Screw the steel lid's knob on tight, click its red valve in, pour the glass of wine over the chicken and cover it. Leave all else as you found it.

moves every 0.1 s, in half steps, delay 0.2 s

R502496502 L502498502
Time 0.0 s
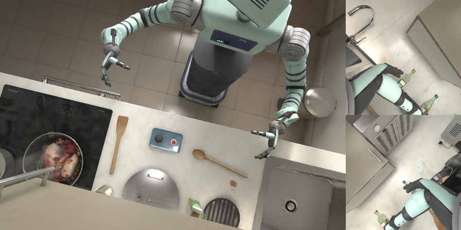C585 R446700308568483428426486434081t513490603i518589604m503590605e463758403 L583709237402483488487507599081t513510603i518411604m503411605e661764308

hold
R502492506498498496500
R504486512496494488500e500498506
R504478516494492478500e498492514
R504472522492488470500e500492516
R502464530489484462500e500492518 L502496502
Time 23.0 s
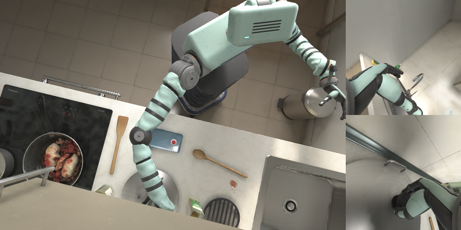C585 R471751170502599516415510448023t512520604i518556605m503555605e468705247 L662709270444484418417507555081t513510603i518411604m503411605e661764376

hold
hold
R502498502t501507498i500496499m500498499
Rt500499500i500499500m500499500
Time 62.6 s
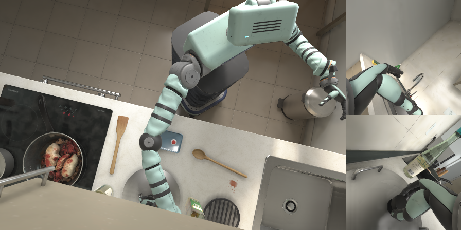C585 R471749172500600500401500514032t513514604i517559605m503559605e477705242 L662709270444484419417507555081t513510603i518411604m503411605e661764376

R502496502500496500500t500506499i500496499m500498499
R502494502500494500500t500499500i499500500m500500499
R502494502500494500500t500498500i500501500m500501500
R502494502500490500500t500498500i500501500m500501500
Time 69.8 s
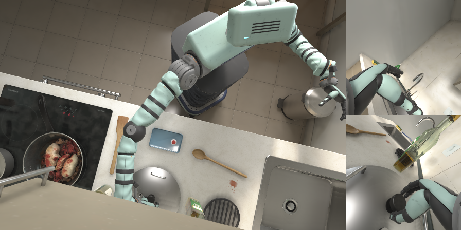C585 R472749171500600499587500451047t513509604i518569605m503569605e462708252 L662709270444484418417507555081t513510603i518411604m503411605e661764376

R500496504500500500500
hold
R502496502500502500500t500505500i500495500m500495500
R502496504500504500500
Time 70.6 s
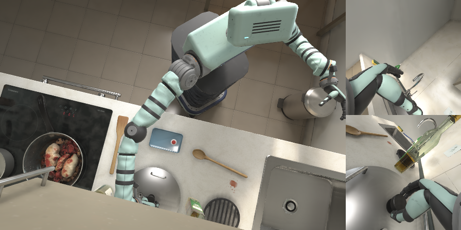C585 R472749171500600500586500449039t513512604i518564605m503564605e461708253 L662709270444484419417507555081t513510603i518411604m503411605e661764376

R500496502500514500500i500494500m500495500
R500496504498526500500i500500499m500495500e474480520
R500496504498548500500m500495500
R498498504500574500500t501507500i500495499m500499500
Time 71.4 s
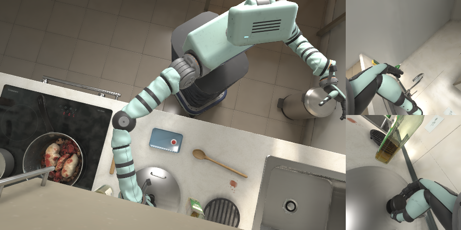C585 R472749171499600501535501406033t511513605i518558605m503558605e452692264 L662709270444484419417507555081t513510603i518411604m503411605e661764376

R498500502498594500500t505525494i499481494
R498500502498594500500
R500500502498594500500m500490496
R500500502500596500500
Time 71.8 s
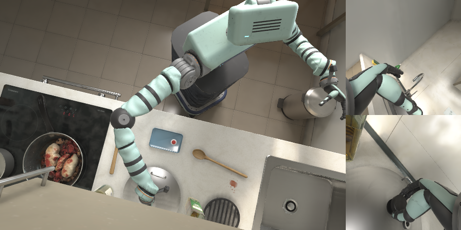C585 R472749171500600501465501406032t511513604i518558606m504557605e454693261 L662709270444484419417507555081t513510603i518411604m503411605e661764376

R500500502500596502500
R502500502500594502500
R502500502500582502500t506527493i499482494m501492497
R504500502500562502500
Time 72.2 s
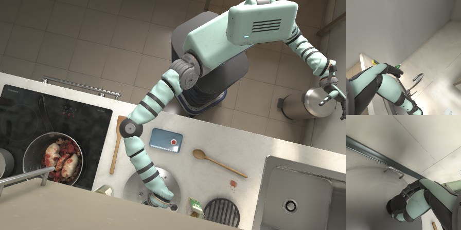C585 R471749172501600500411501454032t511513604i518557605m503557605e464703250 L662709270444484418417507555081t513510603i518411604m503411605e661764376

R502500502500540502500
R502500502
hold
hold
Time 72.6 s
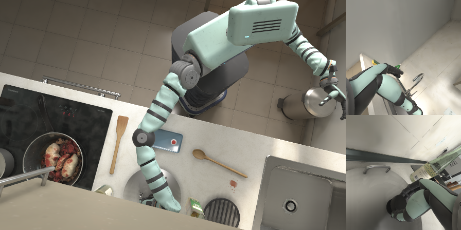C585 R472749172500600500400500492032t512513604i517557605m503557605e471705245 L663709270444483418417507555081t513510603i518411604m503411605e661764376

R502498502500498500500t502514498i500491498m500496499
R502494502500496500500t499500500i500499500m500499500
R502494500500494500500t500499500i500501500m500501500
R500496502500486500500t500498500i500501500m500501500
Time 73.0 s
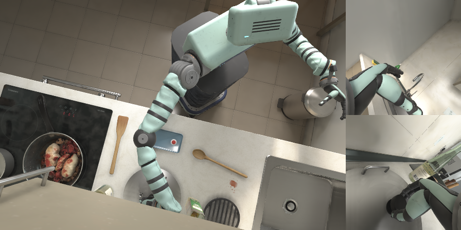C585 R472749172500600500400500491033t512513604i517558606m503557605e471705245 L662709270444484419417507555081t513510603i518411604m503411605e661764376

R500496502500452500500t500499500i500502500m500502500
R500496502500414500500t500498500i500502500m500503500
R500494502500398500500t500494499i500510499m500510499
R502494502500394500500t500496500
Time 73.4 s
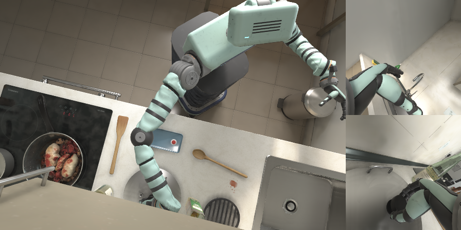C585 R472749171500600500406500465038t512510605i517560606m503559606e462703251 L663709270444484419417507555081t513510603i518411604m503411605e661764376

R504496502500394500500t501499500i500506500m500507500
R504496502502394498500t501503500
R504494502502396498500
R502494500500400498500e494482514
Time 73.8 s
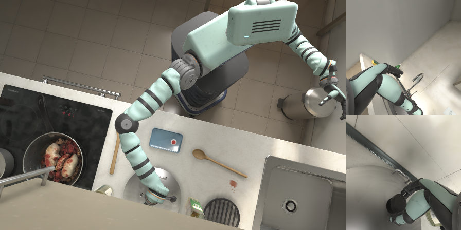C585 R472749171499600501461501408050t512506604i517569605m503569605e453693262 L662708270444484419417507555081t513510603i518411604m503411605e661764376

R500494500498402498500
R500492500498402496500
R500494502500398498500
R500498504500400498500
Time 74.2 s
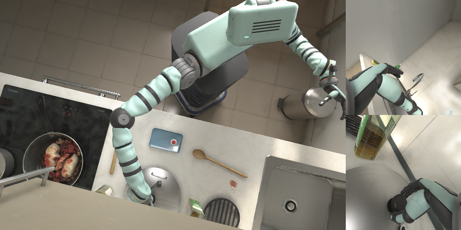C585 R473749171498600501536501407048t513509604i517569606m503569605e452695263 L662709270444483419417507555081t513510603i518411604m503411605e661764376

R502500506500430498500
hold
hold
R500494506500500500500
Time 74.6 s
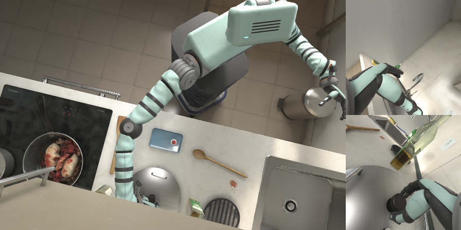C585 R473749171500600499583500444048t513509604i517569606m503569605e459706255 L662709270444484418417507555081t513510603i518411604m503411605e661764376

hold
Rt500502501i501499500m500498500
R502496502500502500500t500506501i501496500m500495500
R502496502500504500500t500505500i500495500
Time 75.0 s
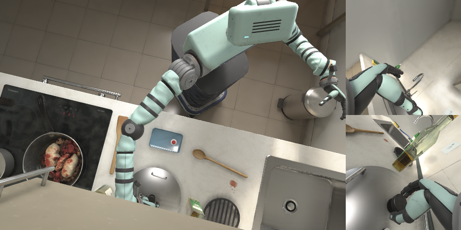C585 R473749171500600499583500444048t513509604i517569606m503569605e459706255 L662709270444484419417507555081t513510603i518411604m503411605e661764376

R500496504500506500500t500504500i500495500m500495500
R500496504500508500500t500499500i500494500m500495500
Rt500499500i500494500m500495500
R502496502500502500500i500493500m500495500
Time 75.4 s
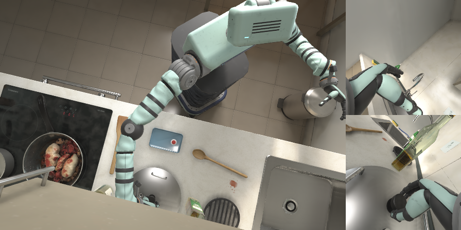C585 R473749171500600500581500441038t513513605i518564606m503563605e458706256 L662709270444484419417507555081t513510603i518411604m503411605e661764376

R502496504500502500500i500499500m500495500
R500496504500504500500m500494500
Rt500508499i500492498m501498499
R500496504500502500500t501517497i499486497m501496498
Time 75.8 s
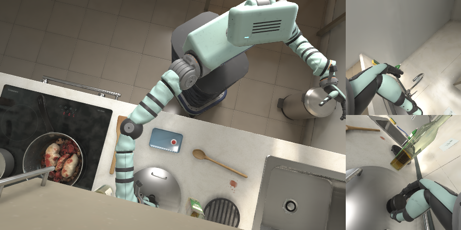C585 R473749171500600500579500439036t513511605i518561606m503559606e457705256 L663709270444484418417507555081t513510603i518411604m503411605e661764376

R500496504500514500500t502522495i499484495m501494497
R500496504500528500500t502518497i499487497
R500496504498538500500t503519496i499486496m500494498
R500498504498546500500t503521496i499484496
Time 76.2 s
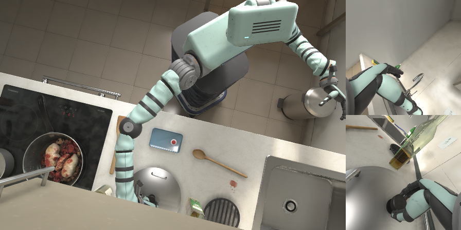C585 R473749171500600500574500433032t512514604i518559606m504558605e455703258 L662709270444484419417507555081t513510603i518411604m503411605e661764376

R500498504500548500500t503524494i499483494m500493497
R500500502500548500500t504525494i499482494m500492497
R500500502498548500500
R500500504498548500500m500493498
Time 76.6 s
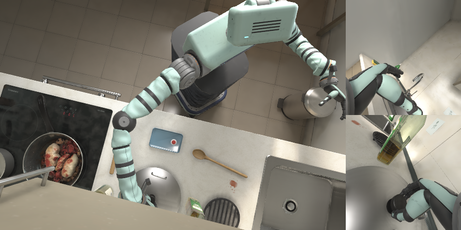C585 R473749171500600500547500412032t511513604i518558605m503558605e452695263 L662709270444484419417507555081t513510603i518411604m503411605e661764376

R500500504500548500500
R500500502500548500500
R500500502500548500500
R500500504500548500500
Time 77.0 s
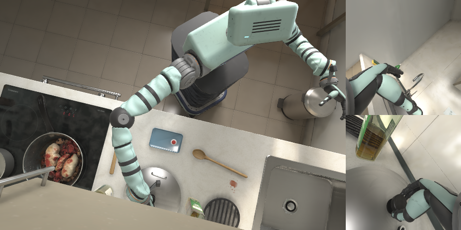C585 R473749171499600500511500401032t511514604i517558605m503558605e452690264 L662709270444484419417507555081t513510603i518411604m503411605e661764376

R500500502498548500500
R500500502498548500500
R500500502500550500500
R500500502500550500500
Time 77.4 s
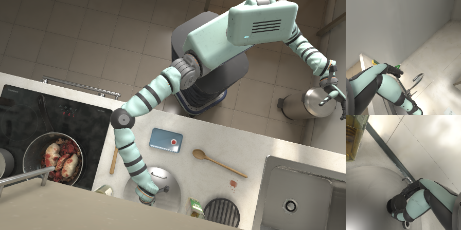C585 R472749171500600500475500403032t511514604i517558605m503558605e453692263 L662709270444484419417507555081t513510603i518411604m503411605e661764376

R498500504500548500500t508525494i499483495
R498500504500548502500
R500496502500494500500
Rt512525494m500491497
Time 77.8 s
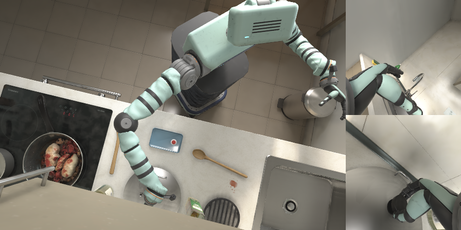C585 R472749171500600501442501418032t508514604i518558605m503558605e456697258 L663709270444484418417507555081t513510603i518411604m503411605e661764376

hold
hold
hold
hold
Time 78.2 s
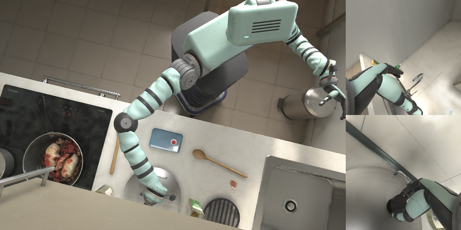C585 R472749171501600501448501414032t512513605i518558605m503557605e455695260 L662708271444484419417507555081t513510603i518411604m503411605e661764376

R500500502
hold
R500502502500514500500
R500502502500528500500
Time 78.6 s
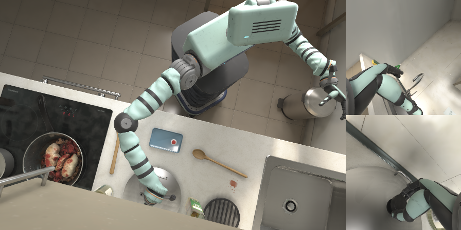C585 R472749171501600501448501414032t512513605i518558605m503557605e455695260 L662709270444483419417507555081t513510603i518411604m503411605e661764376

R500504504500532500500
R498504504500532500500
R498504504500534500500
R498504504500532500500
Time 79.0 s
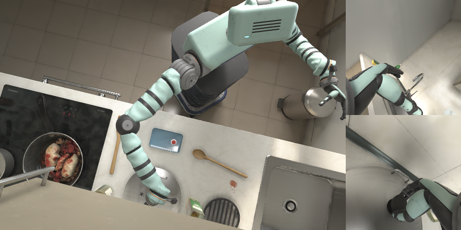C585 R472749171501600500434501425032t510514604i518558605m503558605e457698257 L663709270444484418417507555081t513510603i518411604m503411605e661764376

R498504504500522502500t514525494
hold
Rt517525493
hold
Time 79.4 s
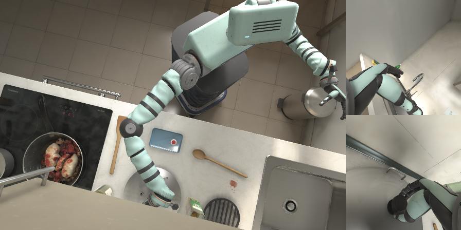C585 R472749172500600500422500438031t506514604i519557605m503558605e459700255 L663709270444483419417507555081t513510603i518411604m503411605e661764376

R498498502500500500500t513521495i498487496m500493497
R500498500500502500500t506508500i499495499m500497499
Rt499500500i500501500m500501500
R500496502500504498500t500499500
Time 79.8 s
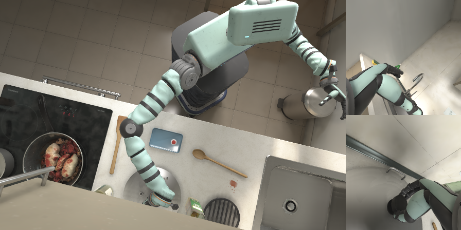C585 R472749172500600500422500437032t507514604i519557605m502558605e459700255 L663709270444483419417507555081t513510603i518411604m503411605e661764376

R500496504t500499500i500502500m500502500
R500496504500502500500t501498500i500502500m500502500
R500492504t501496500i500506500m500506500
R500476502t504495500i499511500m501509500
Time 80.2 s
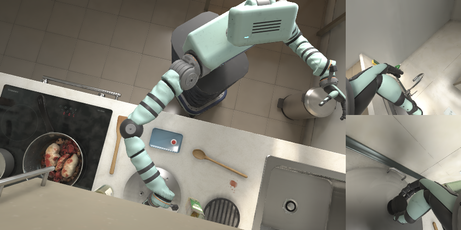C585 R472749171501600500421501438036t506511604i519560606m502560605e459700255 L662709270444484419417507555081t513510603i518411604m503411605e661764376

R500456504t505498501i499508500
R504442508500494500500t505501501
R506436512500486500500m500501500
R508448518500476500500
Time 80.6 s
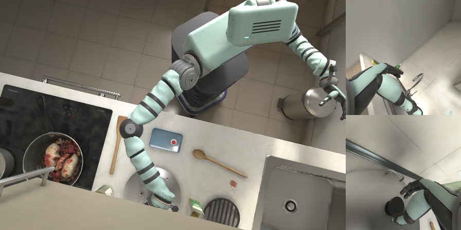C585 R472743172501600500421501438049t510507604i518569606m503569605e458697255 L662709270444484419417507555081t513510603i518411604m503411605e661764376

R512462524500468500500t501501500
R512468528500464500500
R512470528500464500500
R512472528500464500500
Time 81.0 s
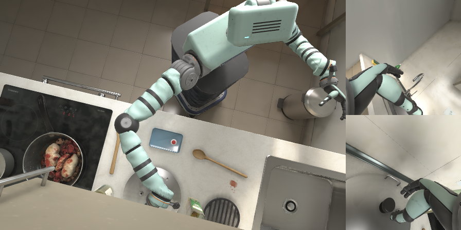C585 R474733175500600500436500423047t512509605i518569606m503569605e454688262 L662709270444483419417507555081t513510603i518411604m503411605e661764376

R514476528500464500500
R514480532502464498500
R512482534502464498500
R514484534500464500500
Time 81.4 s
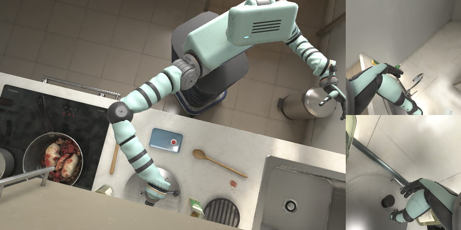C585 R477728181500600500459500409047t512510605i518569606m503569605e453676271 L662709270444483419417507555081t513510603i518411604m503411605e661764376

R514488534500464500500
R515490536502464498500
R515492536502464498500
R515494538500464498500
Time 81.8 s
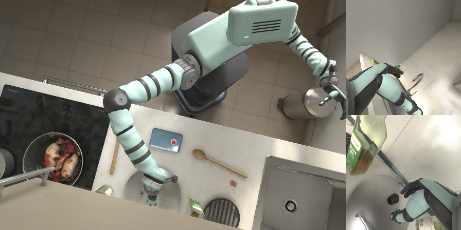C585 R481726189499600500486500401047t512510605i518569606m503569605e453666279 L662709270444483419417507555081t513510603i518411604m503411605e661764376

R515496538500464500500
R515496538502464500500
R517498538502464498500
R517498540500464498500
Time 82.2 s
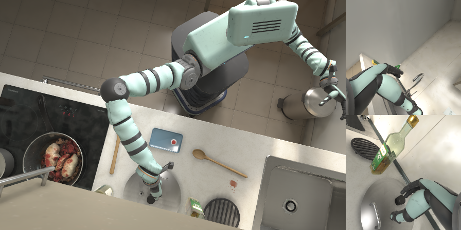C585 R484725196499600500515500401047t512510605i518569606m503569605e452663286 L662709270444483419417507555081t513510603i518411604m503411605e661764376

R515498540502464500500
R515498540502464500500
R517502540502464500500
R517504542502464500500
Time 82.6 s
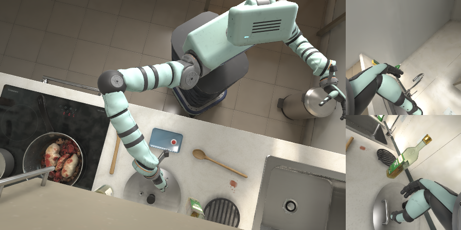C585 R487725205500600500541500409047t512510605i518569606m503569605e450664292 L662709270444483419417507555081t513510603i518411604m503411605e661764376

R517506542502462500500
R517510542500462500500
R517514544500464498500
R517514546502464500500
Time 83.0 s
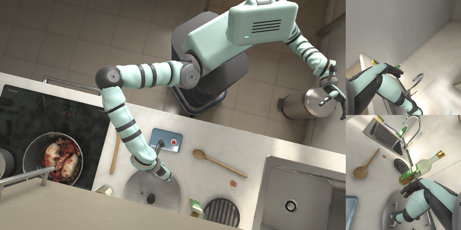C585 R491727214499600500565500424047t512510605i518569606m503569605e447667296 L662709270444483419417507555081t513510603i518411604m503411605e661764376

R519516548502464500500
R519520548502464500500
R517522548502464500500
R517524548502464500500
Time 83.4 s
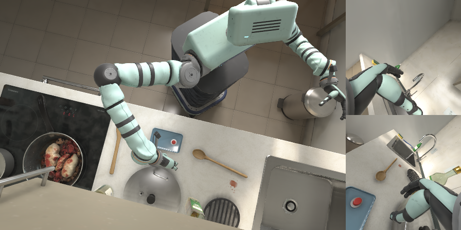C585 R495731224500600500584500445047t512510605i518569606m503569605e445670299 L662709270444484419417507555081t513510603i518411604m503411605e661764376

R519526548500466500500
R517524542500470500500
R513520536502476500500
R508514528502482500500
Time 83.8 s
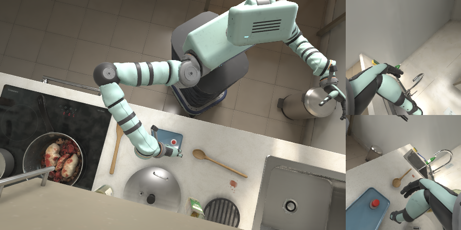C585 R499738234500600499595500470047t512510605i518569606m503569605e443672300 L662709270444484419417507555081t513510603i518411604m503411605e661764376

R506508518500488500500
R504502510500494500500
hold
hold
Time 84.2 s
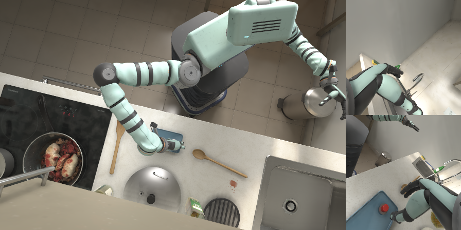C585 R501741239500600500598500482047t512510605i518569606m503569605e443673300 L662709270444484419417507555081t513510603i518411604m503411605e661764376

R500512504t500501500i500498500m500498500
R500528506500498500500t500504500i500495500m500495500
R500538506t500505500m500495500
R500546504500498498500i500496500
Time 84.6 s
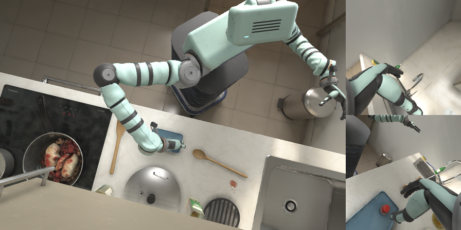C585 R501743239500600500598500482046t512510605i518568606m503568605e443674299 L662709270444483419417507555081t513510603i518411604m503411605e661764376

R500546504t501506499i500496499m500498499
R500540502t500501500i500499500m500499500
R500528502
R500518504t500499500
